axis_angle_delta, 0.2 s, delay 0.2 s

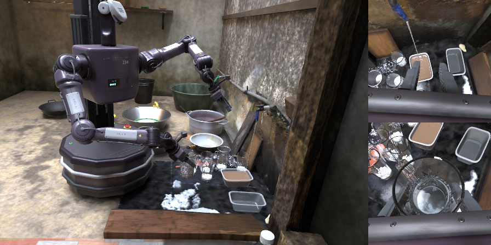R 470 174 247, 20 68 -71, 96 -28 0, 80. L 514 437 494, 54 35 -76, 52 -86 -3, 33. Camera 1195 -700 895, -62 70 -36, 74 68 6

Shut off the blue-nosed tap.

right position: -0.2 -0.9 -1.6; rotation: 0.03 0.00 -1.00 7.4; gripper: 7.0
left position: 2.7 4.2 2.7; rotation: 0.02 -0.12 0.99 17.5; gripper: 3.0
